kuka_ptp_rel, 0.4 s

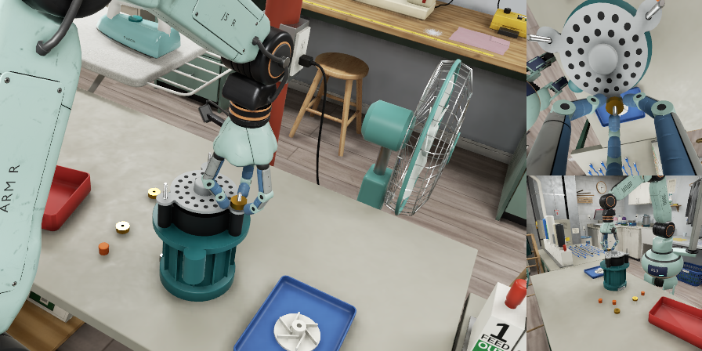R joints 32 12 106 6 55 37, 374 -231 213, 1 -1 -100, 32 -95 1, 29, tips 0 -23 147, 19 12 147, -19 11 146. Torso joints 248. Base. Camera -286 -227 733, 82 -4 -58, 4 -99 13

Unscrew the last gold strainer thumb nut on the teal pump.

PTP_REL {A1 -0.08, A2 0.14, A3 -0.21, A4 -0.06, A5 0.28, A6 50.86}
GRIP(28.8)
